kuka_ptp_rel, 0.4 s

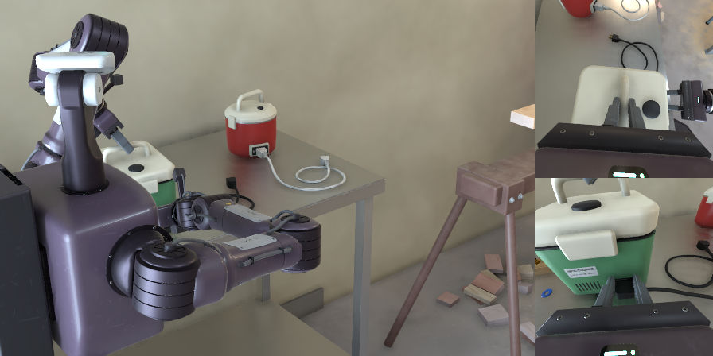R joints 81 -5 -99 86 -13 -11 -95, 392 365 62, 12 91 -39, 99 -13 0, 32. L joints 155 -6 99 123 70 24 -34, 368 477 204, 54 -4 -84, -11 -99 -2, 15. Torso joints 618. Camera -457 -1214 929, 54 74 -40, 80 -60 -2

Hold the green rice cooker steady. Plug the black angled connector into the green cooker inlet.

R: PTP_REL {A1 0.39, A2 1.84, A3 0.03, A4 2.27, A5 -0.59, A6 -0.31, A7 0.20}
R: GRIP(0.0)
L: PTP_REL {A1 0.30, A2 -1.27, A3 -1.10, A4 0.57, A5 -0.67, A6 -1.31, A7 0.21}
L: GRIP(0.1)
